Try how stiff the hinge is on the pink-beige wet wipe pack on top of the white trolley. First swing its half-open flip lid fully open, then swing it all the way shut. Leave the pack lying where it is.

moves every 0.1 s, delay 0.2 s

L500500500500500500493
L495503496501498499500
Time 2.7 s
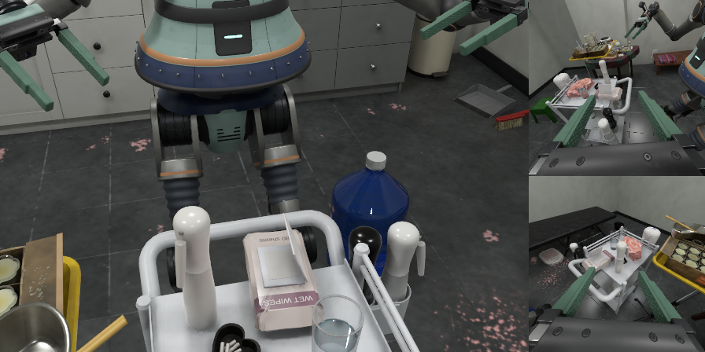C537 R436584407569550447438502421080e363602482 L568582445416534458458508590080e601597530

L487507491502495499482
L477511485504492498500
L468515478506488497480
L462518474507485496500
L459519473507484495479
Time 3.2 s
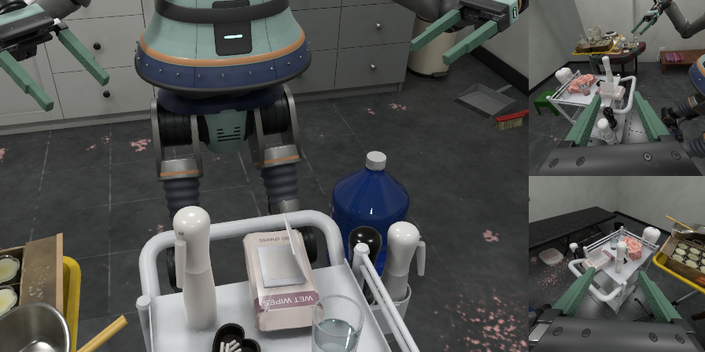C537 R436584408569550447438502421080e362602482 L558586439423540450448504585051e601598530

L458518473508484495500e501497480
L457518474508484496480e496503469
L457518474507484497500e490509460
L457518474507484496479e482514451
L458518474507484496500e472517445
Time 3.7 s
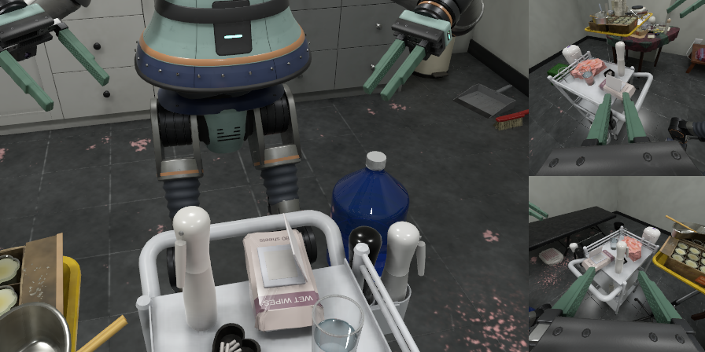C537 R436584408569550447438502422080e362602482 L535597425443554438426498567015e600598517

L458518474507484496500
L460520474508484496500
L461521473508484496500
L465523473507484495500
L469525473507485495500
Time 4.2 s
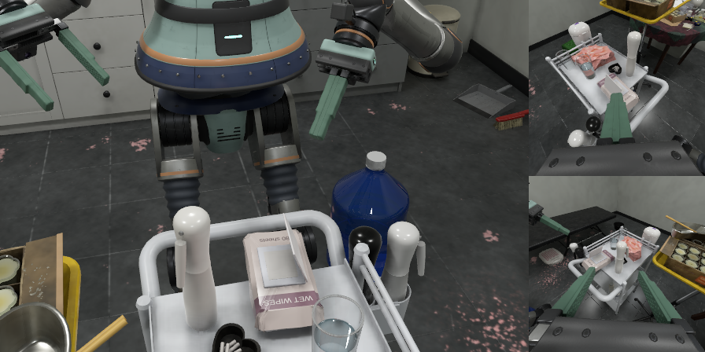C537 R436584407569550447438502422080e362602482 L513608410467567433409497542000e580606488

L478524476506488497500
L488520482504491498500
L495513489502495498500
hold
hold
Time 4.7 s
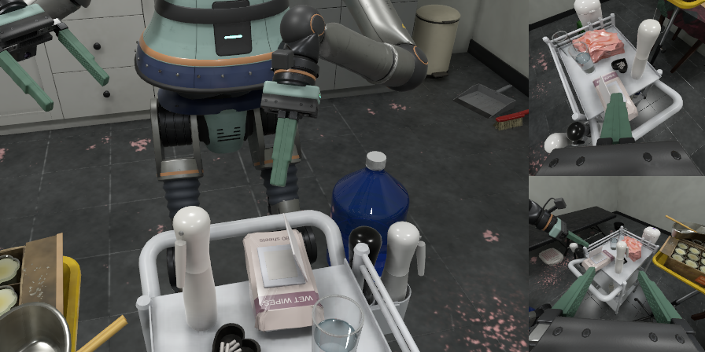C537 R436584408569550447438502422080e362602482 L502619399485574435403500523000e563606475

L500501500
L499508495
L497516491
L496520488
L496520486
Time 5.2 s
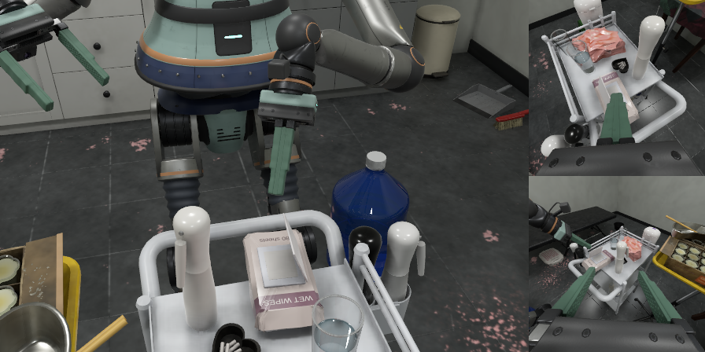C537 R436584408569550447438502421080e362602482 L502621397485574435403500523000e563607476

L497517487
L498514489
L502510492
L506508494
L509504498500499500500
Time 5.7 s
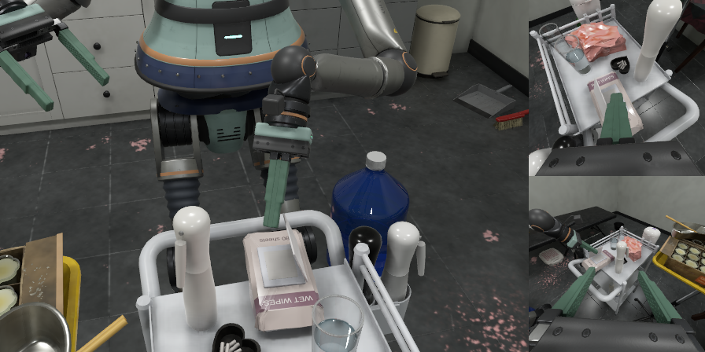C537 R436584408569550447438502421080e362602482 L500630391485574435403500523000e560608475

L511500500
L513499502
L516499502
L518500502
L520502502
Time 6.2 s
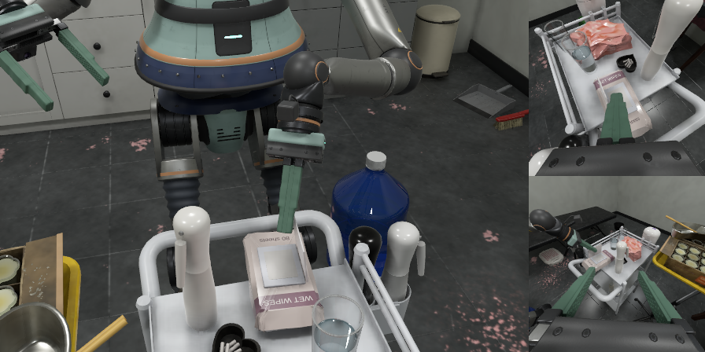C537 R436584408569550447438502421080e362602482 L506632390485574435403500522000e562609477

L520505502
L520508502
L517510502
L513511501
L509510500
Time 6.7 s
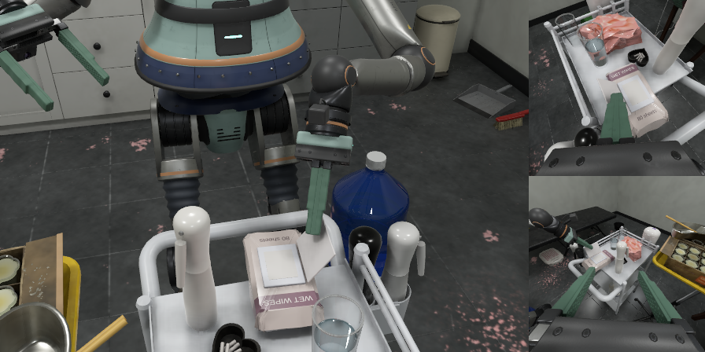C537 R436584408569550447438502421080e362602482 L517634391485574435402500522000e570609482

L507508500
L504505501
hold
L500502500
hold
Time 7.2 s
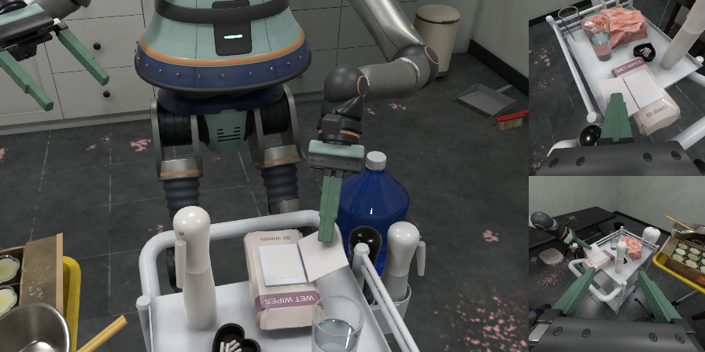C537 R436584408569549447438502421080e362602482 L521638392485574434403500522000e573610485

L499501501
L497494505
L495488511
L497487519
L500492526
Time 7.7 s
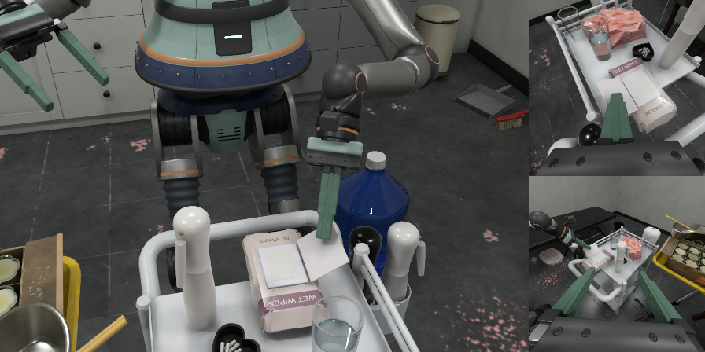C537 R436584407569550447438502421080e362602482 L520636393485574435403500522000e573610485

L504500527
L507507524
L510515514
L510522503
L506522495
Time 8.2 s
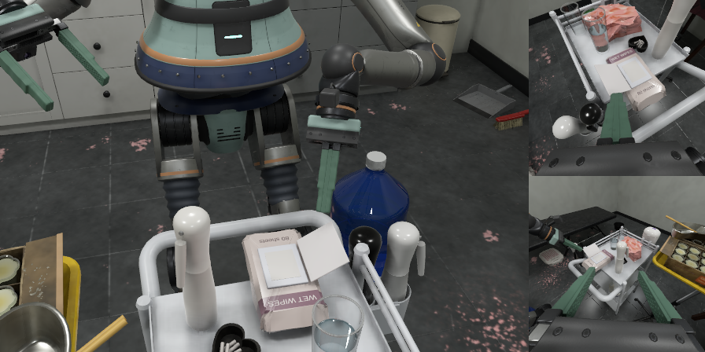C537 R436584408569549447438502421080e362602482 L521635406485574435402500522000e578612492

L502518490
L498510489
L496502490
L495495492
L495491494
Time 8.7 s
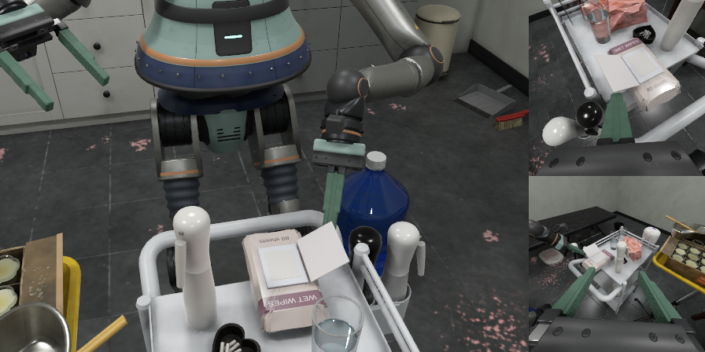C537 R436584408569550447438502421080e362602482 L523644402485574435403500522000e577614494

L493488495
L491486495
L487487494
L483488491
L482491487
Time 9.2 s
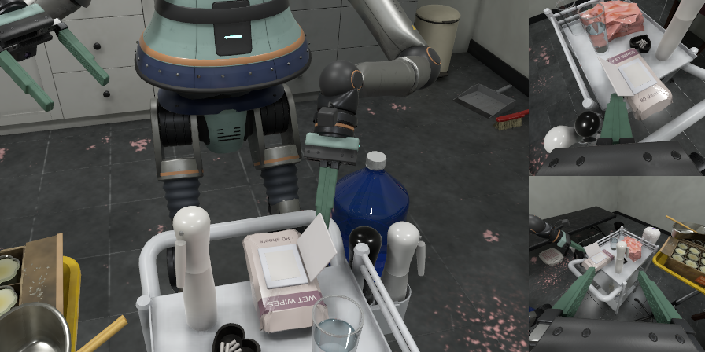C537 R436584408569550447438502421080e362602482 L518638399485574435403500522000e574612488

L482494483
L484497481
L485499480
L485503481
L484507482
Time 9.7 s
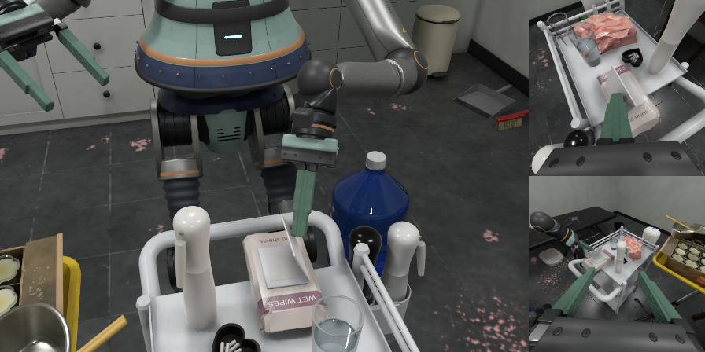C537 R436584408569550447438502421080e362602482 L510635391485575435402500522000e566610481

L484512486
L485516491
L488517497
L491514500
L495511501
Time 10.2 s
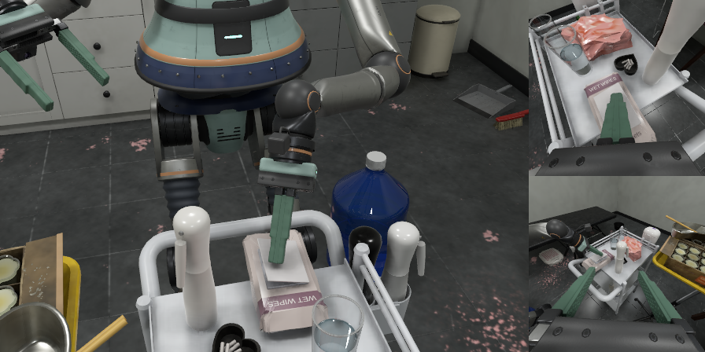C537 R436584408569550447438502421080e362602482 L502641383485574435402500522000e557609475

L497512501
L499512502
hold
hold
L500505501
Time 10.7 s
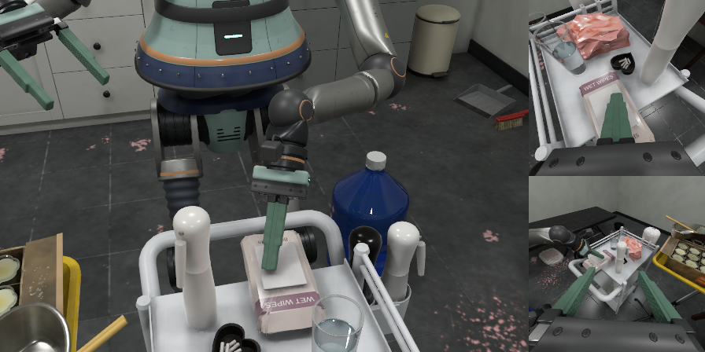C537 R436584408569549447438502421080e363602482 L500643383485573433402501522000e555611476

L500499502502500500513
L500492502
L501485503501500500540
L502479506501500500540
L503474511500500500540
L504470517500500500540
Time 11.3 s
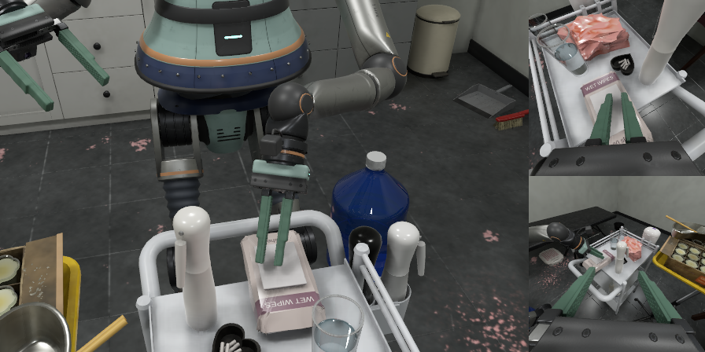C537 R436584408569549447438502421080e362602482 L500639384486574435402500522025e556609475

L505467522500500500540
L505467522500500500533
L505470520
L503476516
L502485510
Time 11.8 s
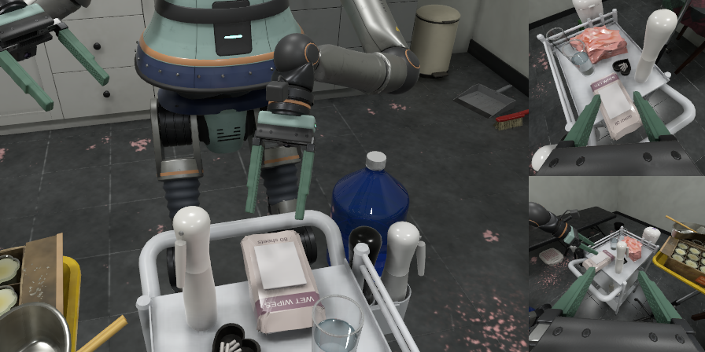C537 R436584408569549447438502421080e362602482 L502624393485574434402500522065e561607475

L501493505
hold
hold
hold
hold
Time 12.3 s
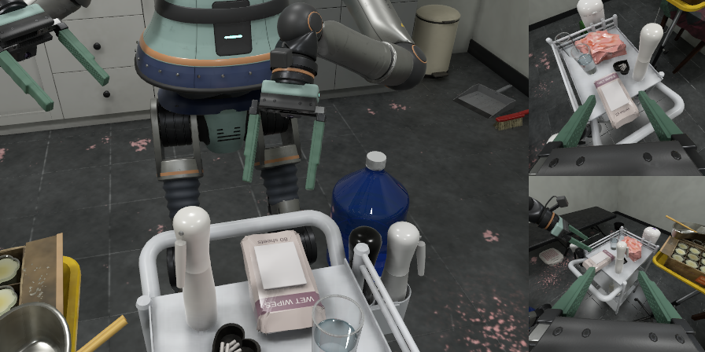C537 R436584408569550447438502421080e362602482 L503616398485574435402500522080e563605474

hold
hold
hold
hold
hold
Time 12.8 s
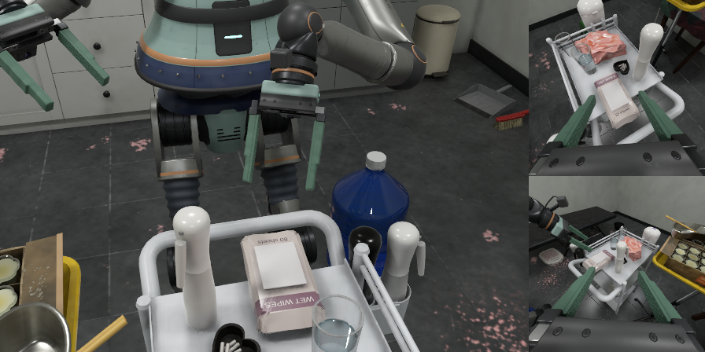C537 R436584408569550447438502421080e362602482 L503616398486574435402500522080e563605474

hold
hold
hold
hold
hold
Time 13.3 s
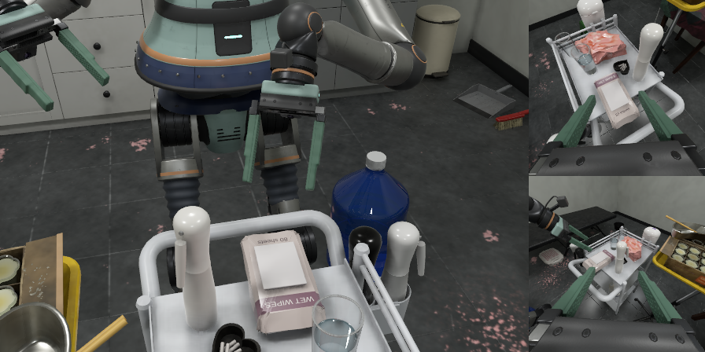C537 R436584408569550447438502421080e362602482 L503616398486574435402500522080e563605474

done
